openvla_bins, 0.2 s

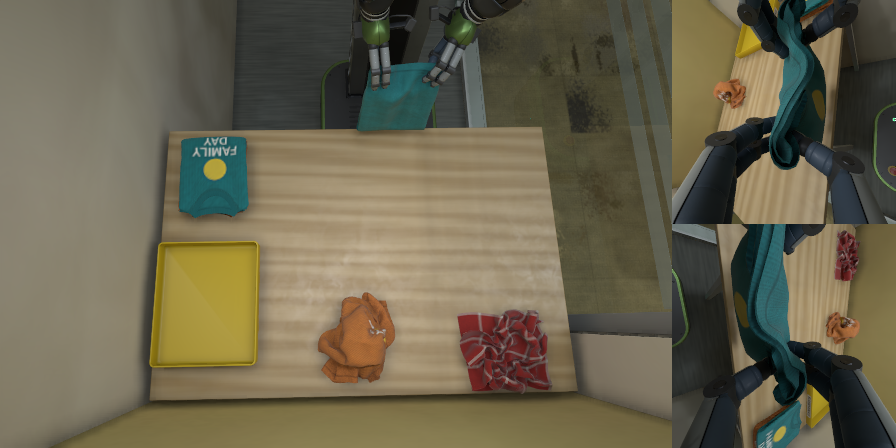R 96 -320 957, 12 78 62, 10 61 -79, 0, tips 0 -7 142, 12 10 145, -12 10 145. L 212 -332 961, -46 73 50, -10 -60 79, 1, tips 0 7 141, 12 -11 146, -12 -12 145. Base. Camera 1093, 1 -22 -97

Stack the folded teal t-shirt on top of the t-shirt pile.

111 125 128 131 124 124 0 128 128 128 128 128 128 128 128 128 111 121 129 132 124 126 0 128 128 128 128 128 128 128 128 128 128 128 128
